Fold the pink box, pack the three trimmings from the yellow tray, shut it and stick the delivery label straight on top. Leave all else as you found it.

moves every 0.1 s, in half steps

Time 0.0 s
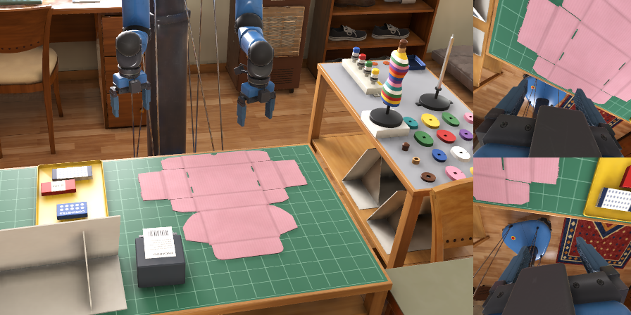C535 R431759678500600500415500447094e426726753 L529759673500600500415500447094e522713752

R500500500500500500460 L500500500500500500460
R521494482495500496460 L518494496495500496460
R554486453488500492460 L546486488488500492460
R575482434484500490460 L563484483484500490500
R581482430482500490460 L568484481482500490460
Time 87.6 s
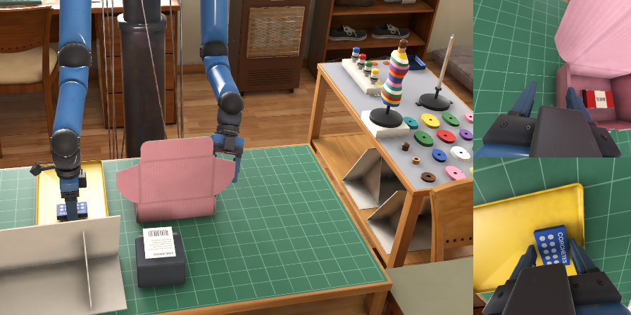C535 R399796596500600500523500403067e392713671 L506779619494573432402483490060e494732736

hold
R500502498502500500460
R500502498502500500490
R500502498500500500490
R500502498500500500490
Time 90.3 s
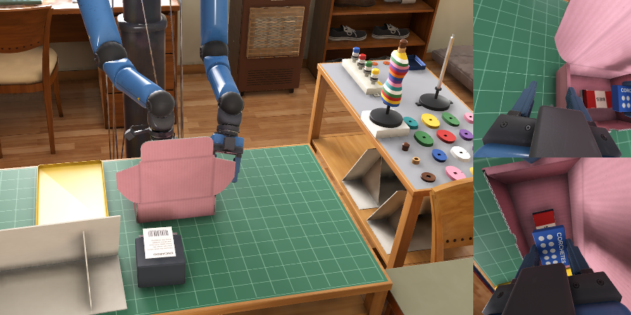C535 R463776612503599488524488404054e417716684 L506779619494573432402483490060e494732736

R517566506512500501500
R504560501508500500514
R500540500504500501500
R499516498
hold
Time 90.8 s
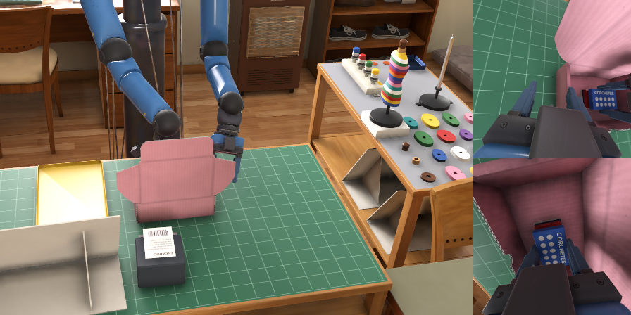C535 R466789613501600495524495403054e421710679 L506779619494573432402483490060e494732736

hold
hold
R500502498
hold
hold
R502494499
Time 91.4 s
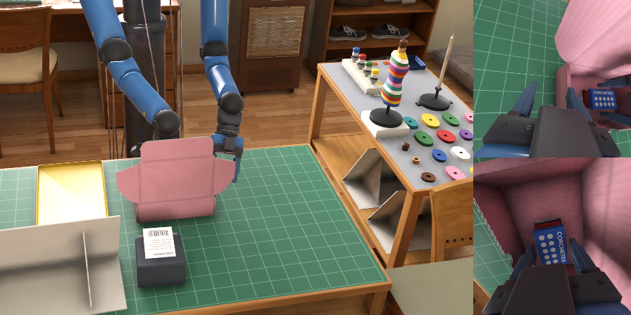C535 R465789613501600495524495403068e420711679 L506779619494573432402483490060e494732736

R512458501496500499500
R518426502493502496460
R502438499495510486460
R479466495501518480460
R464484489504522474500
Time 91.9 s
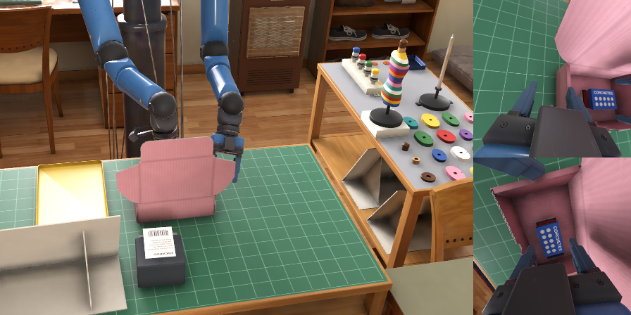C535 R466775613510599491516489402067e415716685 L506779619494573432402483490060e494732736

R458492486505522472500
R456494487507522473468
R458492488507524473500
R460490486505524472500
R458490486505522472500
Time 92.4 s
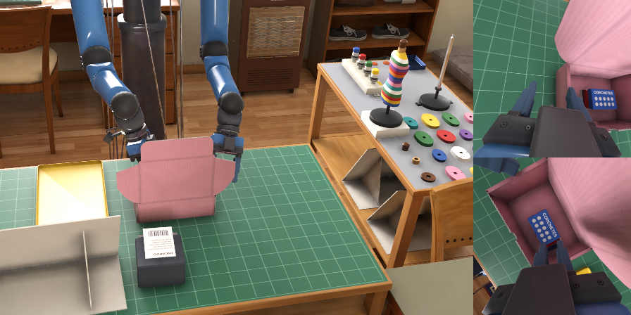C535 R454772610534594491491493401021e403722688 L506779619494573432402483490060e494732736

R457490483505524472500
R458490479503524472480
R457492473498524475500
R457490467494524476500
R458488463492524475500
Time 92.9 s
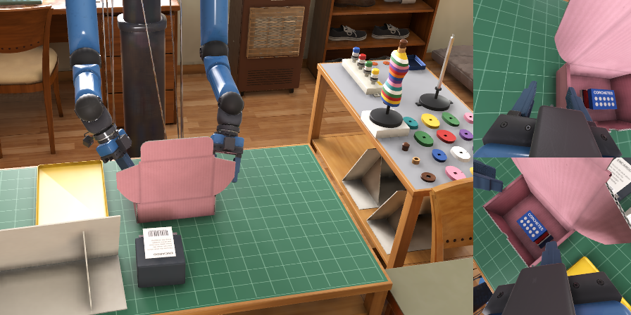C535 R442769604553582481468498405000e394726693 L506779619494573432402483490060e494732736

R459488459489526477500
R457490457487526476500
R457488457487526476500
R457488457489524479500
R461486457489520479500
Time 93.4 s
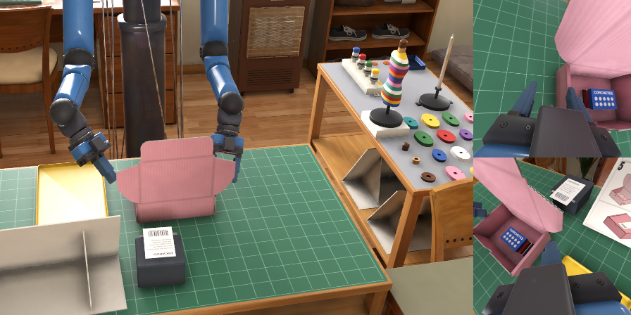C535 R430765593563566458446499416000e388728696 L506779619494573432402483490060e494732736

R475484459490506481500
R494484459494490484500
R508482459495476488500
R517482463494468490500
R528484470496468491500
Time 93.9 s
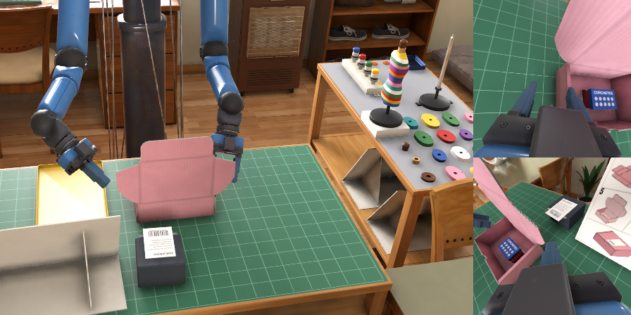C535 R428760582577553463456500410000e385721683 L506779619494573432402483490060e494732736

R533488481498472493520
R537492501499472498500
R536498519500472500540
R529500534500468500540
R523502541500466500540
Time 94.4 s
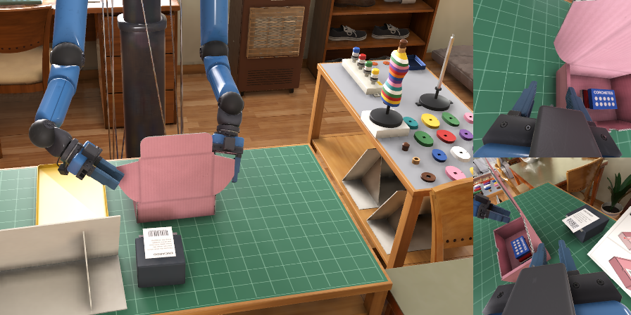C535 R437758584586549485483500401035e386712671 L506779619494573432402483490060e494732736

R537504536500470500500
R553504527502476500507
R562504517501484502500
R564502509500492502460
R555502503500496500460
